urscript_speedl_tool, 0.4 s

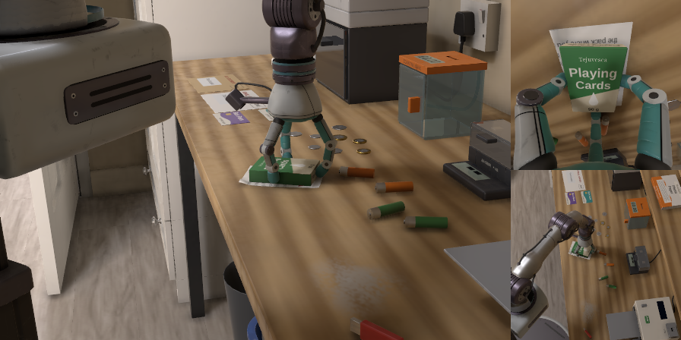R 45 337 948, -1 100 -1, 72 1 69, 63, tips 0 -43 123, 32 19 123, -30 17 123. Camera 352, -1 34 94, 100 4 0

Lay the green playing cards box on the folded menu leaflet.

speedl(in_tool([0.001, -0.001, 0.003, 0.00, 0.00, 0.00]), a=5)
rq_move(99)
set_thumb([0.000, -0.049, 0.004])
set_index([0.048, 0.039, 0.010])
set_middle([-0.039, 0.036, 0.008])
